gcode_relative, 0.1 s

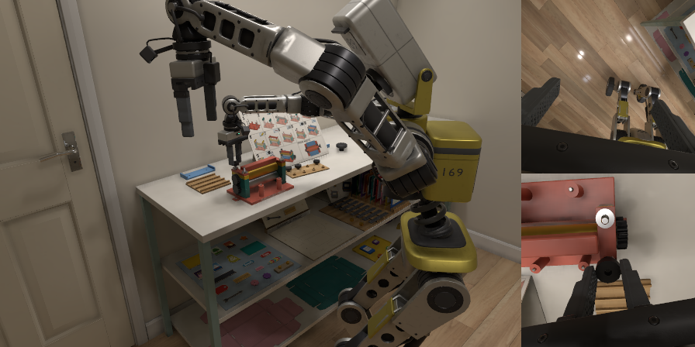R 591 -250 144, 1 -1 -100, 44 90 0, 29. L 458 316 442, 0 0 -100, 0 -100 0, 110. Base. Camera 157 985 622, 24 -89 -38, -97 -25 -5

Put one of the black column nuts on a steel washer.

T1 G91 G1 X0.0 Y0.0 Z-2.4 A0.0 B0.0 C0.0 S16.4
